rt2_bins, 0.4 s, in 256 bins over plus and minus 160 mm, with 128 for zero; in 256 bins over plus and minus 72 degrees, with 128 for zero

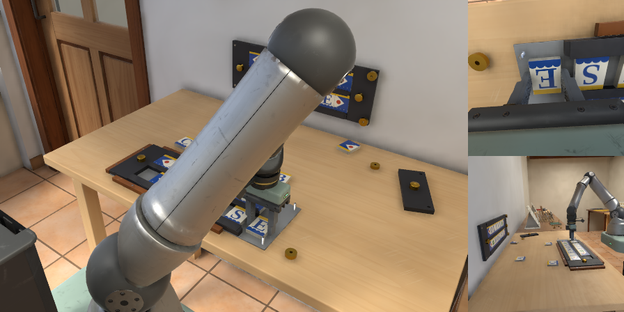R 411 11 879, 0 0 -100, -1 100 0, 44. Base. Camera -206 -361 1512, 69 50 -53, 59 -81 0

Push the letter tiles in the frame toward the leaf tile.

0 128 168 129 128 128 128 125 128 128 128
